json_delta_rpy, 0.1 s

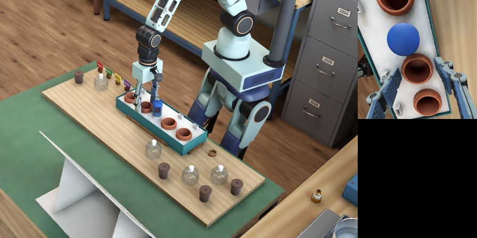R 456 58 88, 0 1 -100, 97 24 0, 65. Base. Camera 1220 1326 1230, -46 -63 -63, -84 53 9

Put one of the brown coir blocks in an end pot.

{"arm": {"position": {"x": -0.1, "y": -0.1, "z": 4.7}}}
